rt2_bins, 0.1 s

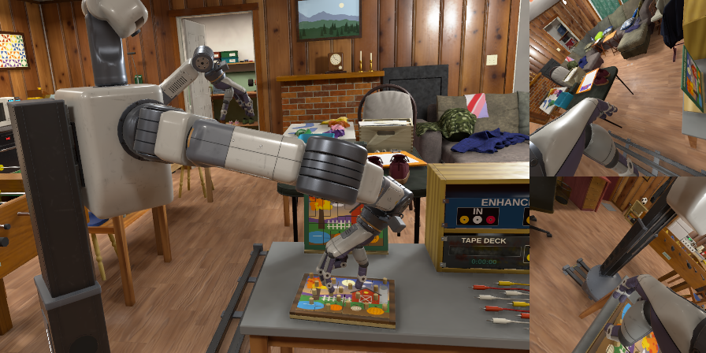R 391 -378 125, -2 0 -100, -83 55 2, 47, tips 15 16 124, 24 78 125, 6 78 126, -10 41 64, -22 40 58. L 551 295 446, 0 0 -100, -100 0 0, 96, tips 15 12 123, 21 -106 124, 4 -106 125, -13 -107 122, -28 -104 102. Base. Camera -242 -1014 611, 55 80 -25, 82 -57 -6

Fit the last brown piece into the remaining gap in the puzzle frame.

0 126 119 136 128 127 129 131 128 128 128 128 128 128 128 128 128 128 128 129 128 128 128 128 128 128 128 128 128 0 128 128 128 128 128 128 128 128 128 128 128 128 128 128 128 128 128 128
